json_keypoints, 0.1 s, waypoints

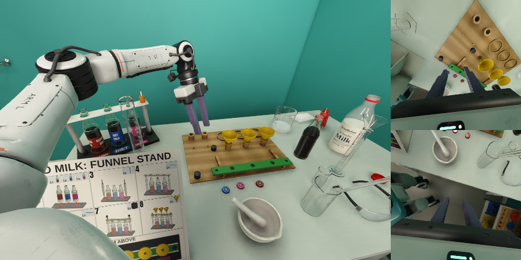R 377 -190 197, 12 17 -98, 81 -59 0, 42. L 562 327 190, 2 -31 -95, 100 6 0, 53. Base. Head 36 35. Camera 141 52 528, 66 48 -57, 59 -81 0
{"right": {"points": [363.0, -210.0, 314.3, 352.0, -172.0, 196.8, 402.4, -208.4, 196.7]}, "left": {"points": [560.1, 363.6, 303.7, 598.4, 328.9, 189.5, 525.9, 324.5, 189.6]}, "base": [0.0, 0.0, 0.000], "head": [0.629, 0.612]}

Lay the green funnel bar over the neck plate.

{"right": {"points": [362.9, -210.0, 314.3, 351.9, -171.9, 196.9, 402.4, -208.4, 196.8]}, "left": {"points": [575.4, 293.9, 270.9, 625.9, 261.8, 160.8, 557.5, 237.3, 160.5]}, "base": [0.2, 0.0, 0.000], "head": [0.624, 0.612]}
